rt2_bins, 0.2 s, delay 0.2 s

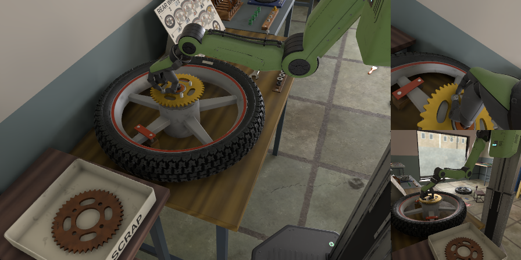R 588 -235 158, 2 5 -100, 95 -30 0, 7, tips 17 31 107, 18 62 108, 6 45 64, -10 42 57. Base. Camera 287 535 777, 19 -69 -70, -98 -21 -6

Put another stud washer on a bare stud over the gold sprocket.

0 128 128 128 128 128 128 207 128 126 128 128 130 128 128 127 132 128 127 131 128 128 128
